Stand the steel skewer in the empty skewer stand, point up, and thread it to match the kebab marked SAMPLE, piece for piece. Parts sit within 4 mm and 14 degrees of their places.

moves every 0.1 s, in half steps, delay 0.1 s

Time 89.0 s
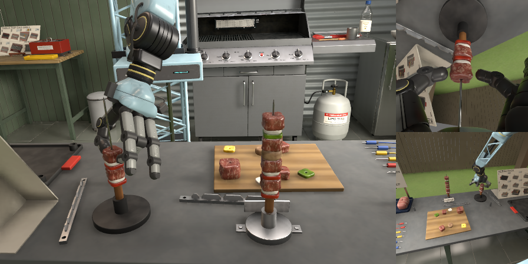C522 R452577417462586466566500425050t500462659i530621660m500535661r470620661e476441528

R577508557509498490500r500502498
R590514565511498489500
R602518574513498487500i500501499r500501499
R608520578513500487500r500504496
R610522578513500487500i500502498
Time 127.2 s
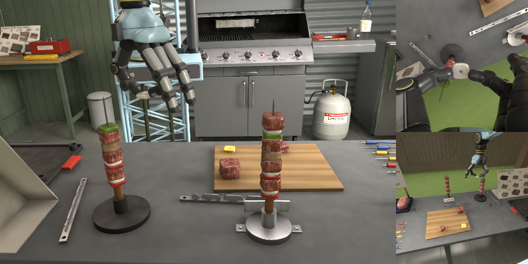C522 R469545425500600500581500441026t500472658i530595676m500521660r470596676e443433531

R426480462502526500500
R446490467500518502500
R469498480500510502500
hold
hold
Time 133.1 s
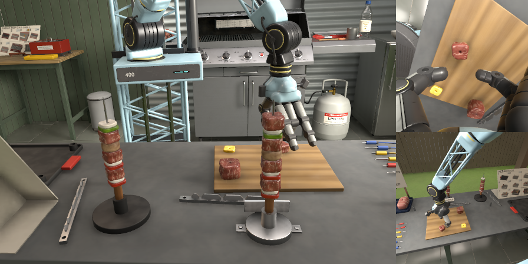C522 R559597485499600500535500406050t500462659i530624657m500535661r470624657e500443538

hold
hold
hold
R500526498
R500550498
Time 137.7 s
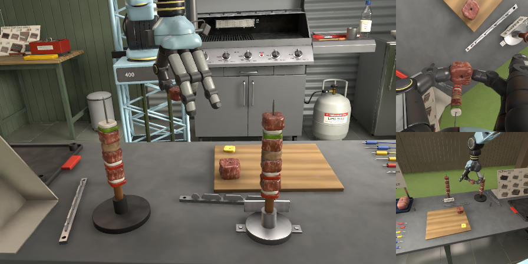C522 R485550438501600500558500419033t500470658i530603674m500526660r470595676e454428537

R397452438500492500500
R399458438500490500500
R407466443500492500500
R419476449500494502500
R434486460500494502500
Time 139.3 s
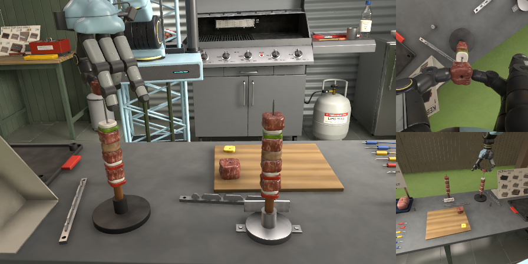C522 R451540417500600500566501425033t500470658i530603674m500526660r470595676e440436527

R500538500
R498544500
R500546500
R500540500
R500530500
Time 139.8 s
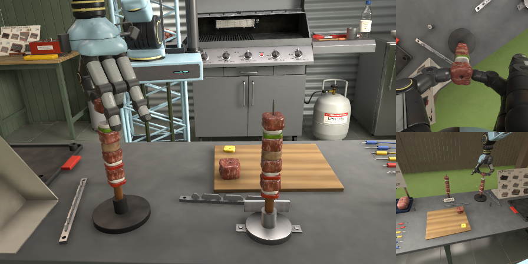C522 R451551417500600501566501425033t500470658i530603674m500526660r470595676e440439524

R498514500
hold
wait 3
Rt500503499m500495498
Rt500501499i500502499m500498499
Rt500499500i500501500m500501500
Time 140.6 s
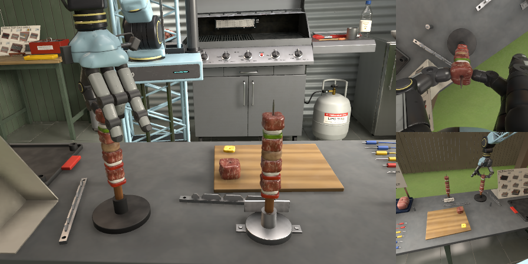C522 R451555417500600500566501425033t500470658i530603674m500526660r470595676e440440523

hold
Rt500499500
Rt500499500i500499501m500501500
Rt500497500i500503498m500503500r500505497
Rt500494501i500508495m500507500r500511494
Rt500493502m500508501r500516491
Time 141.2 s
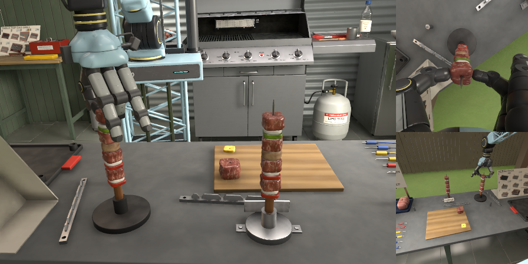C522 R451555417500600500566501425038t500467658i530603673m500528660r470596675e440440523

Rt500496501i500513491m500505501r500515491
R502500502i500508494m500502501r500516489
R511494511i500512490r500513491
R523484523i500510491r500509493
R534468538i500508493r500504496
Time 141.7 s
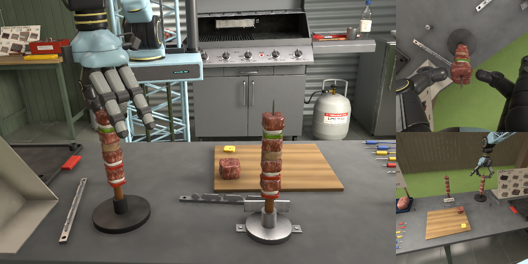C522 R452554417500600500566501425050t500462659i530616664m500535661r470620661e440439523

R541456546r500502498
R547442553i500502498
R551428559
R549420561
R544418563
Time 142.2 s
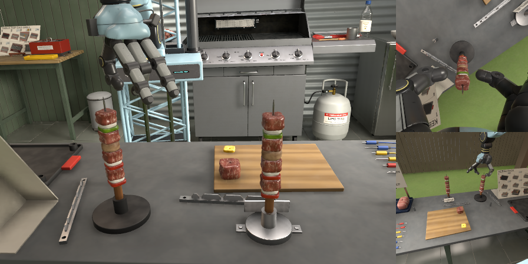C522 R463542429500600500566500425050t500462659i530624657m500535661r470625657e444429536

R541424554
R535430548502498500500
R528444538
R520456529
R513474517
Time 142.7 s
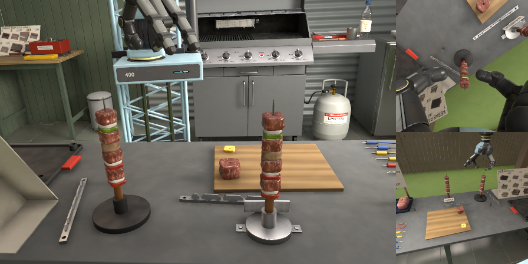C522 R473523443500600499567500425050t500462659i530624657m500535661r470625657e447419551

hold
hold
hold
hold
hold
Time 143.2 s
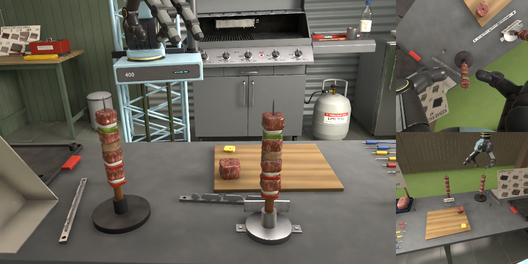C522 R474520445500600500567500425050t500462659i530624657m500535661r470625657e448418554

hold
hold
hold
hold
hold
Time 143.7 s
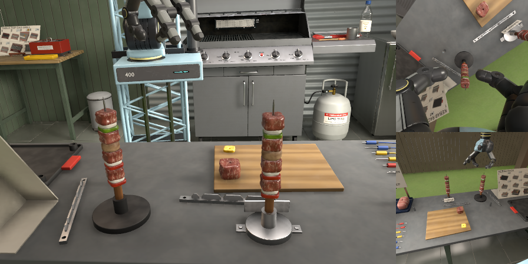C522 R474520445500600500567500425050t500462659i530624657m500535661r470625657e448418553

hold
hold
hold
hold
hold
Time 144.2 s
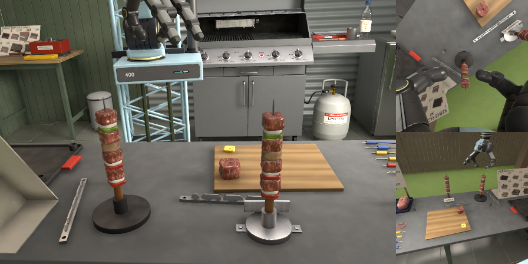C522 R474520445500600500567500425050t500462659i530624657m500535661r470625657e448418553

done
